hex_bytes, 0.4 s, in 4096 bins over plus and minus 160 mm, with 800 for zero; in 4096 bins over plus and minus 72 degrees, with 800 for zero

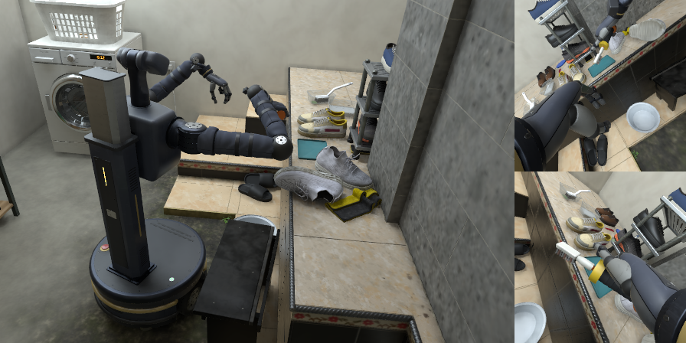R 133 733 1621, 18 98 10, 77 -20 60, 0, tips 65 96 79, 22 51 88, 5 47 83, -12 45 78, -29 46 70. L -141 709 1790, 11 98 -17, -97 14 20, 34, tips 15 -22 124, 24 -71 126, 7 -71 125, -10 -40 66, -21 -39 60. Base. Camera 1564, 3 53 85, 100 -6 0

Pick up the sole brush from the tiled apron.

800800800800800800FFF800800800800800800800800800800800800800800800800800800800800800A49800800800800800800800800800800800800800800800817800805
